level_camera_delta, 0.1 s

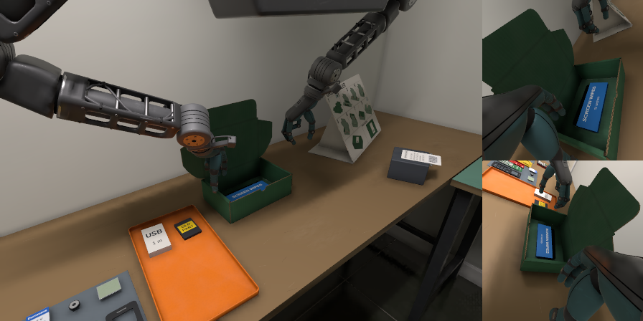R 187 356 834, 18 98 1, -98 18 -10, 42, tips 14 18 124, 23 75 125, 7 75 125, -10 40 66. L -79 388 640, 1 100 0, -13 0 -99, 71, tips 15 -4 125, 24 -90 125, 6 -90 125, -10 -41 66. Base. Camera 513, -2 46 89, 100 4 0

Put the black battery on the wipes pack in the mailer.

R500500500500500500501t500500500i500500500m500500500r500500500 L481504484500519500494t500495500i500503500m500503500r500500499 B500500500
